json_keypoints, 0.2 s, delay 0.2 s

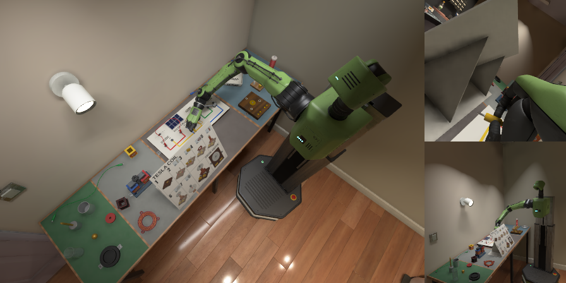R 385 -486 103, 41 14 -90, 77 47 42, 0, tips 19 35 106, 19 55 107, 7 45 62, -10 43 56. Base. Camera 664 82 1238, -26 -35 -90, -81 59 1
{"arm": {"points": [336.4, -503.0, 211.3, 377.8, -490.6, 98.9, 393.2, -481.1, 107.4], "thumb": [18.7, 35.5, 105.6], "index": [18.7, 55.4, 107.5], "middle": [6.8, 45.3, 62.4], "ring": [-9.9, 42.8, 55.6]}, "base": [0.0, 0.0, 0.000]}

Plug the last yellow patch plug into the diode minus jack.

{"arm": {"points": [369.4, -498.3, 222.5, 433.2, -510.7, 121.1, 446.8, -499.2, 130.3], "thumb": [18.7, 43.5, 101.6], "index": [20.9, 46.4, 102.5], "middle": [6.8, 45.3, 61.4], "ring": [-9.9, 43.9, 54.6]}, "base": [-0.1, 0.0, 0.000]}
